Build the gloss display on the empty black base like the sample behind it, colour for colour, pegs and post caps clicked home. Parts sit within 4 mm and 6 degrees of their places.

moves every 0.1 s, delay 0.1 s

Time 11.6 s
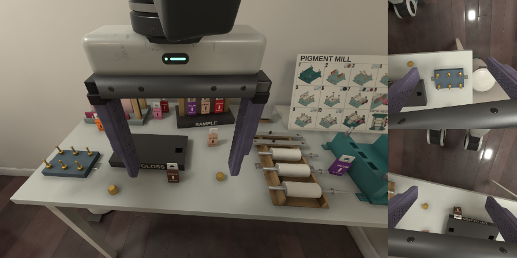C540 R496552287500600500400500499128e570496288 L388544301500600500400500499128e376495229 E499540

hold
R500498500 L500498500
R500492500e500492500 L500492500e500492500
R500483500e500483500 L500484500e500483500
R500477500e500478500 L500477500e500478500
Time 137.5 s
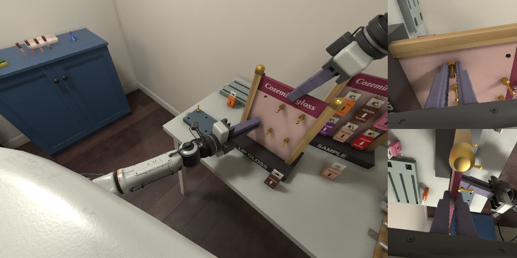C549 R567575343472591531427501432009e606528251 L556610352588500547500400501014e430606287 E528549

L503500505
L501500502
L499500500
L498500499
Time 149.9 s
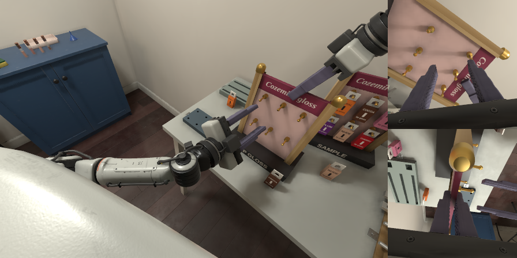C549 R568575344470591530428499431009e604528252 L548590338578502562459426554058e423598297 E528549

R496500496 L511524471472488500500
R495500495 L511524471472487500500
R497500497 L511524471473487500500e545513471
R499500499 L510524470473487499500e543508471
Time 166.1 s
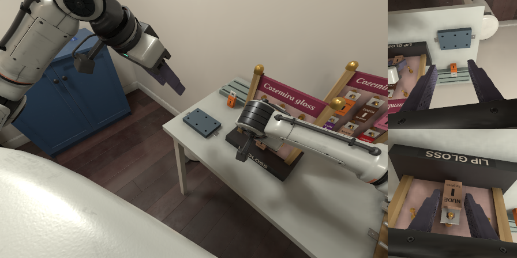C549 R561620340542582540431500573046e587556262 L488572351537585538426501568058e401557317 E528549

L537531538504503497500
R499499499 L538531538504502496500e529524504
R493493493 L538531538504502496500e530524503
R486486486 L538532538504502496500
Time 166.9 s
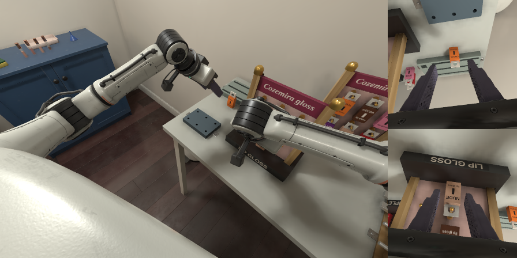C549 R555613333541582540431500572046e589553262 L521600384547577543432501573058e428574321 E528549

R526475468495494502500 L535528535504502496500
R531471463494493503500 L531525532504501497500
R534469460494492504500e545480459 L524519524503501498500
R534469459494491504500 L516512516502501498500
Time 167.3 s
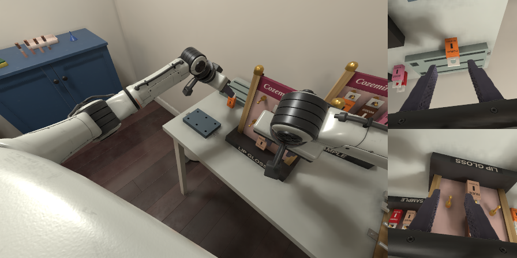C549 R564602318534586538424501565046e604548251 L537613399552573545434500575058e444576322 E528549

R534468459494492503500 L508506508
R534468460494492503500
R534469460493492503500
R534469459493492504500
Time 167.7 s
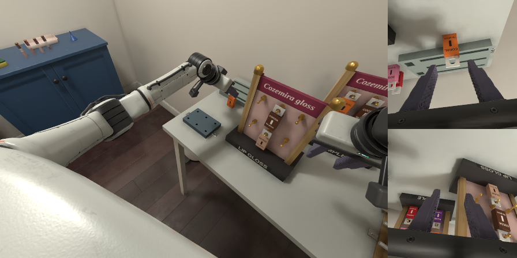C549 R579588301524590535416501555046e620540230 L541616403554571546435500576058e450575322 E528549

R534468459493492504500
R534468460494492503500
R531470462494492503500
R528473465494493503500e503490459
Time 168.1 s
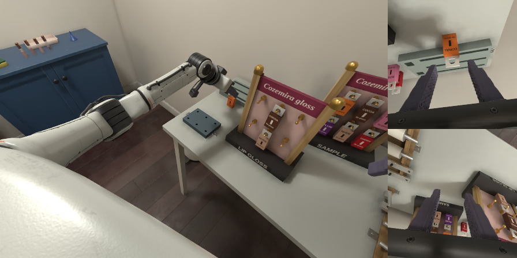C549 R593574283515594529410501543046e627535207 L541616404554571546435500576058e450575322 E528549

R522480474496495502500
R514487483497496501500
R507494493498498501500
R503498498
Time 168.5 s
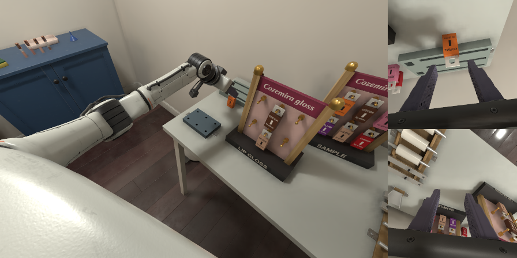C549 R602565271509596525406500535046e627532193 L541616404554571546435500576058e450575322 E528549

hold
hold
L504510503
L508522507
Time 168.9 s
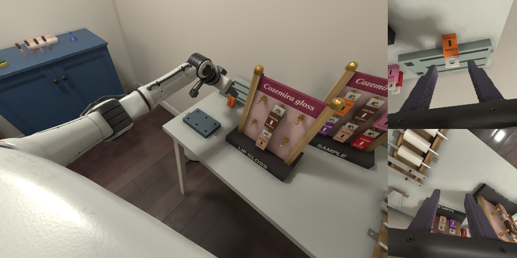C549 R603565270509597524406500535046e627532193 L541616404553571546435500576058e450575322 E528549

L510528509
L510528509
L509526507
L507521506
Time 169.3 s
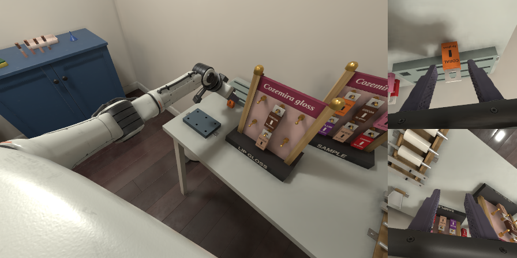C549 R603565270509597524406500535046e627532193 L544626407553571546435500576058e458575320 E528549

L504511504
hold
hold
hold
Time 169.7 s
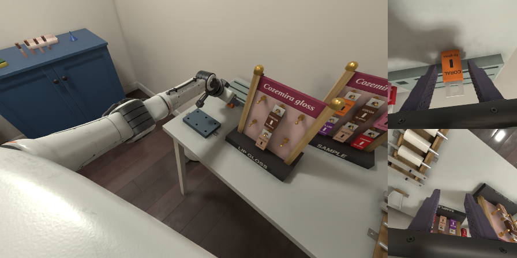C549 R603565270509597524406500535046e627532193 L547633409554571546435500576058e464574320 E528549

L500501500500500500474
hold
hold
hold
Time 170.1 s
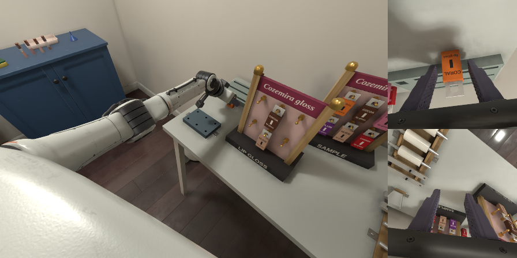C549 R603565270509597524406500535046e627532193 L547633409554571546435500576058e464574320 E528549

hold
hold
hold
hold
L499488498
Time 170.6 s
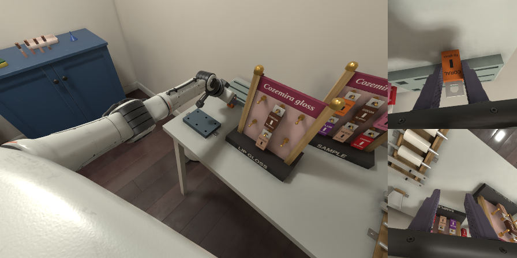C549 R603565270509597524406500535046e627532193 L547633409554571546435500576034e464574320 E528549

L498477495
L494474487
L490476477
L486477466500499500500
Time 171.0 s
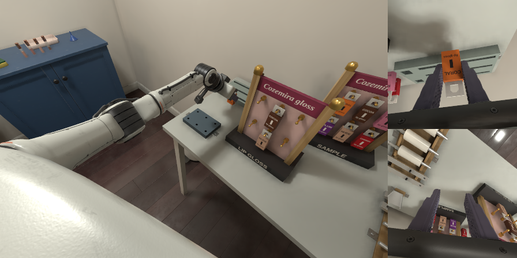C549 R603565270509597524406500535046e627532193 L545624404553571546434500575034e457575320 E528549

L483476458e457511496
L481475454500499500500
L480475451
L484474449499499500500
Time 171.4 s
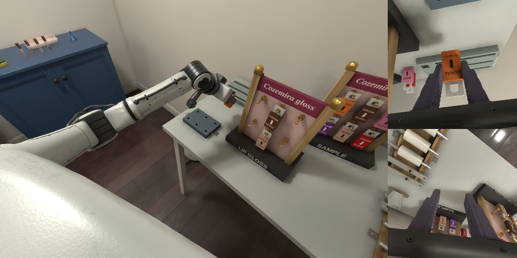C549 R603565270509597524406500535046e627532193 L538614389553570548433500574034e439580319 E528549

L490473448
L501474448
L512476449500499500500
L523479453
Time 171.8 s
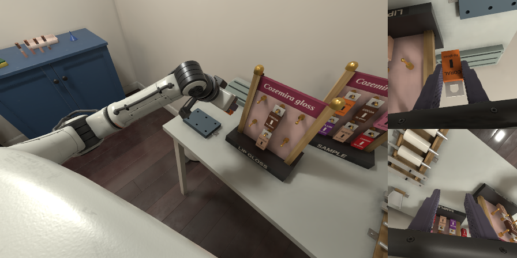C549 R603565270509597524406500535046e627532193 L534601363552570548432500573034e431582316 E528549

L528482460
L526487470499500501500
L519491480
L510496490
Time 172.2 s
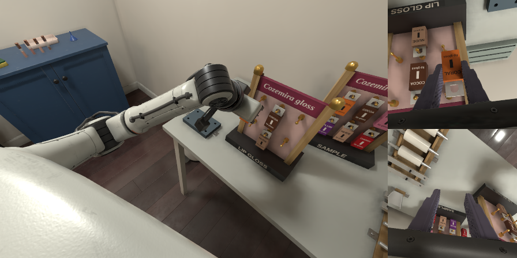C549 R603565270509597524406500535046e627532193 L545594347551571549431500573034e443584316 E528549

hold
L501500500
hold
hold
L502500501
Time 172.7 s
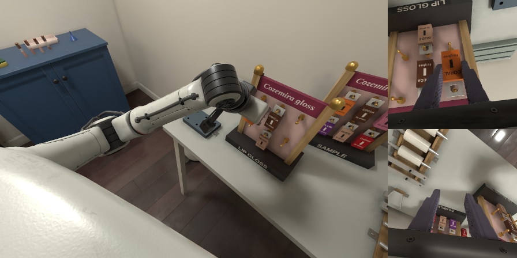C549 R603565270509597524406500535046e627532193 L546594346551571548431500573034e447583317 E528549

L505499503
L508499505
L509500507
L508500508
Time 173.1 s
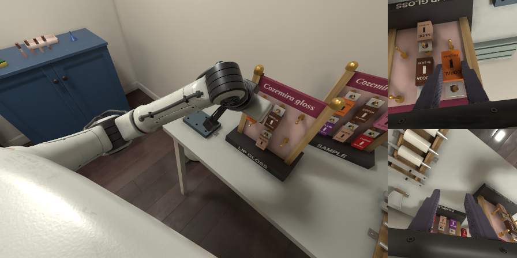C549 R603565270509597524406500535046e627532193 L548593347551571548431500573034e449583317 E528549

L507500507
L505501505
L503503503
hold
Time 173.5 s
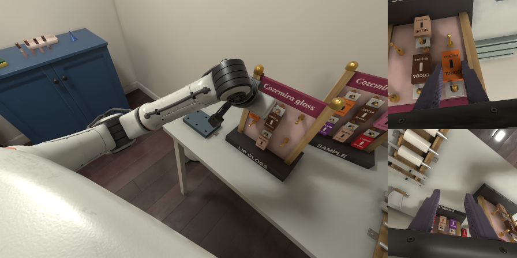C549 R603565270509597524406500535046e627532193 L552594350551571548431500573034e451582317 E528549

hold
hold
R508507494502503499500 L500500500500500500513
R517514487504506497500
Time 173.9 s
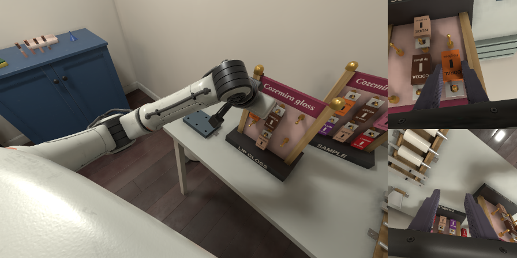C549 R603565270509597525406500535046e627532193 L552594350551571548431500573034e451582317 E528549

R526522479505508495500
R533528474506511494500
R538532471508512494500
R540533469509513494500
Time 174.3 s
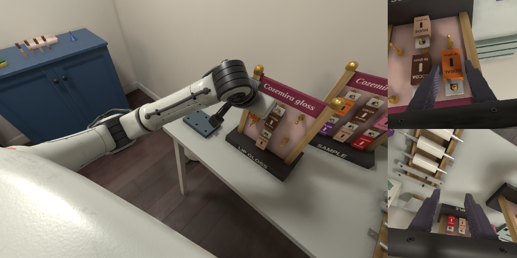C549 R616576260520593530413503549046e624535174 L552594350551571548432500573047e451582317 E528549

R540533468508513493500
R540532468508513493500e467493451 L499499499
R541532468508514493500e468494459 L493495493
R541532467508514493500 L485489486
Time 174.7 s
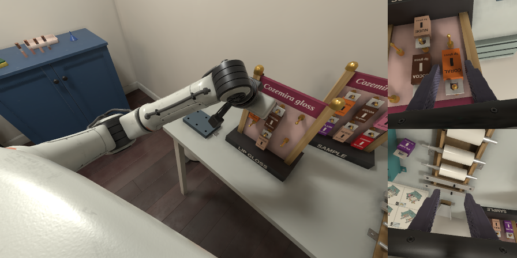C549 R631589248534587536423504563046e610533149 L552594350551571548432500573047e451582317 E528549

R540533466508513493500 L477484482499499500500e487497504
R540532467508513493500 L470482482498499501500
R537530470508512493500 L462483487496498504500
R533527473507511494500 L454483493493497507500e483485509
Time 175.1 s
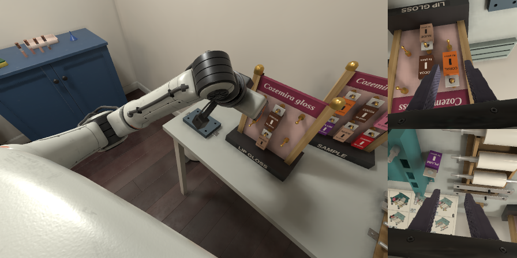C549 R651605231552577537440503580046e599530137 L540586342550572548431500572047e446581318 E528549

R525520480505509496500 L447482497490496508500e472469516
R516512487503506497500 L442481498489495509500e460454520
R508505494 L440480498489495510500e453446517
R503501498 L440479497489496510500e451446508
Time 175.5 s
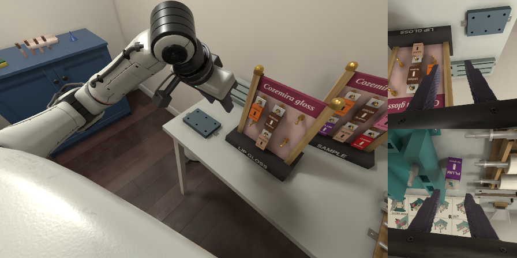C549 R660613223561571536449500586046e597532135 L516579341538583540426501568047e433569324 E528549

R500500500500500500500e499503499 L440479497489496509500e448446498
L440479497489496509500e452450491
L444480496490495509500e457456486
L451482497491496508500e466465485
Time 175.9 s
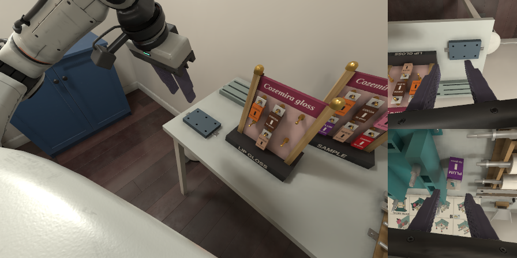C549 R661613223561571536449500586046e596533135 L491570340524593529422501563047e411546325 E528549

L464487498493497506500e477478488
L477492498495498504500e488489491
L489496499
L496499500
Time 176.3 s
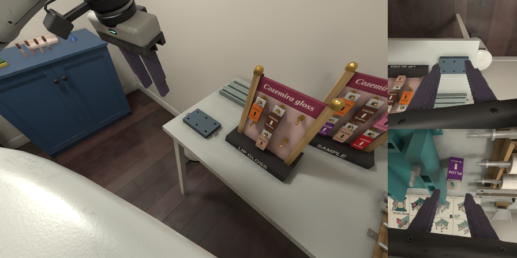C549 R661613223561571536449500586046e596533135 L477565339516597521420500560047e400535319 E528549

hold
hold
R504511502
R508522505
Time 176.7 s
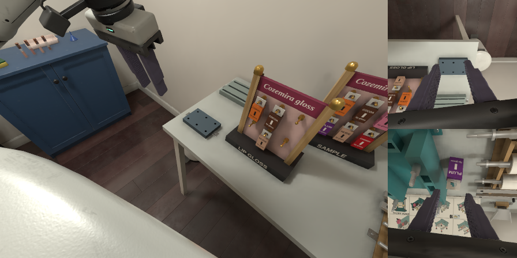C549 R661613223561571536449500586046e596533135 L476565339515597521420500560047e400535319 E528549

R510528507
R509530506500501500500
R508526505
R507520504
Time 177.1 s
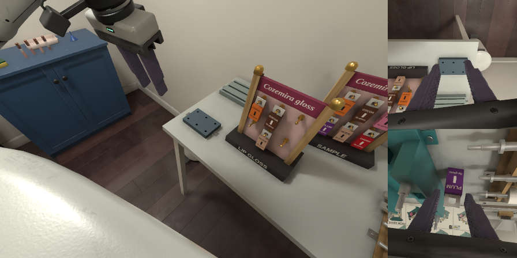C549 R665626226561571536449500586046e603537141 L476565339515597521420500560047e400535319 E528549

R503512502
hold
hold
hold
R501500500500500500485
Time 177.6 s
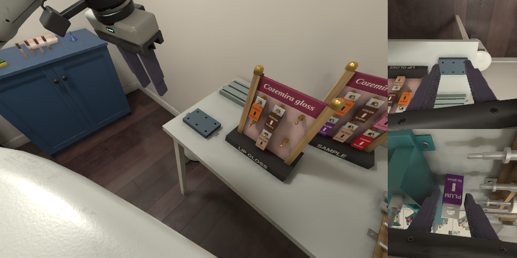C549 R666630227561571536450500586046e607538144 L476565339515597521420500560047e400535319 E528549

hold
hold
hold
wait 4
R499488501
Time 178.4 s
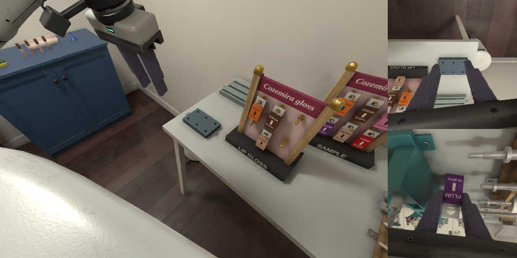C549 R666630227561571536450500586033e607538145 L476565339515597521420500560047e400535319 E528549

R499476503
R499471510500499500500
R498470519
R490474526500499500500
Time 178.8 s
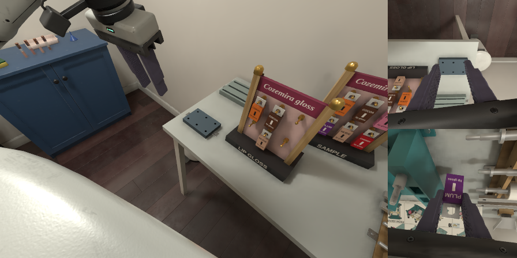C549 R666622229561571536449500586033e605536143 L476565339515597521420500560047e400535319 E528549

R479481531500498500500e509504511
R467486535500497500500e512507516
R458490538
R453493538500498500500
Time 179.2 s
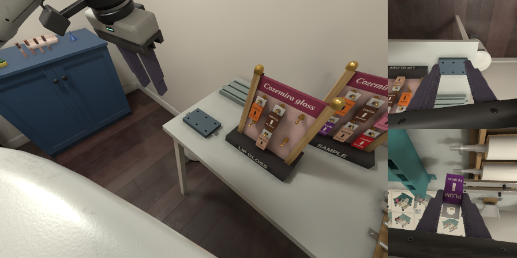C549 R657612242560571538446500584033e609537147 L476565339515597521420500560047e400535319 E528549

R452495536500497500500
R452495536
R452495536501498500500
R452496536500498500500
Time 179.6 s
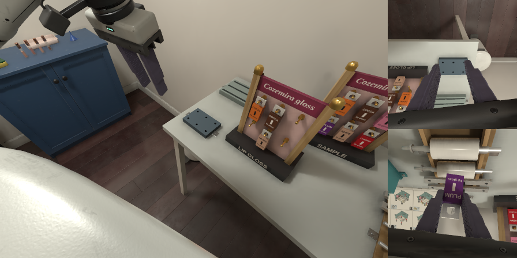C549 R636609258559571539444500583033e620539164 L476565339515597521420500560047e400535319 E528549

R452496536500498500500e516504571
R451495536500497500500e509502574
R451495536500497500500e501503575
R452496536500498500500e493505575
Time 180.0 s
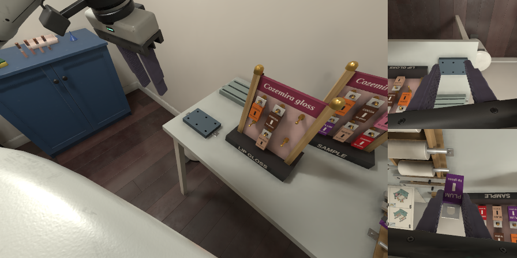C549 R615607274557570542441500581033e627541194 L476565339515597521420500560047e400535319 E528549

R452496537500498500500e485505573
R451495537500497501500e478504567
R450495536500497501500e472505562
R450495536500497500500e468507557
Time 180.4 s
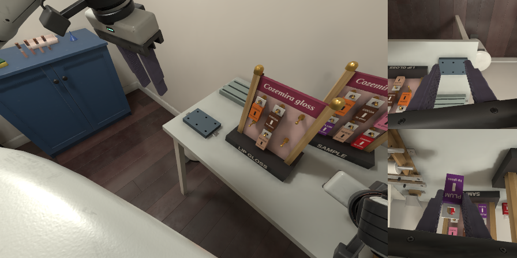C549 R594605291556571543439500579033e621543226 L476565339515597521420500560047e400535319 E528549

R451496536500497500500e464504552
R451496536500497501500e461490548
R452496537501497501500e456479545
R455501540501497500500e454486539
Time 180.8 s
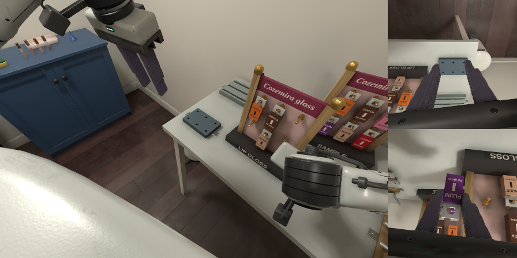C549 R573603307554571545436500577033e605543251 L476565339515597521420500560047e400535319 E528549

R458506543500497500500e456500531
R464513546500497501500e459509524
R470519547500497501500e461513519
R478523545501497500500e466514514
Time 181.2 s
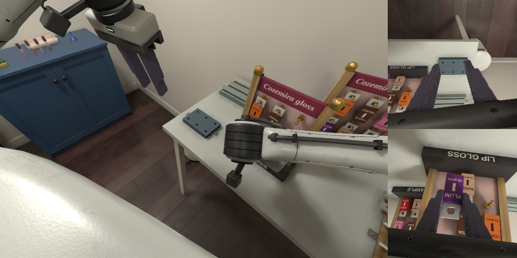C549 R555606326553571546434501575033e586541265 L476565339515597521420500560047e400535319 E528549

R484523541501497500500e471520509
R490519531501497501500
R494513521
R498507511
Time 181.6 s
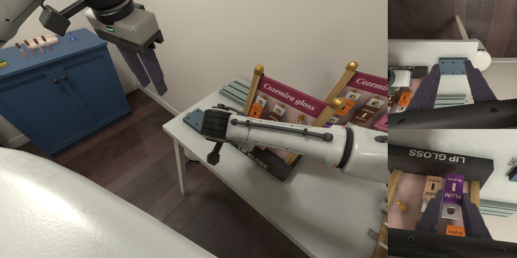C549 R547614342552571547432501574033e572548270 L476565339515597521420500560047e400535319 E528549

R500503503500499500500
R500501500
hold
hold
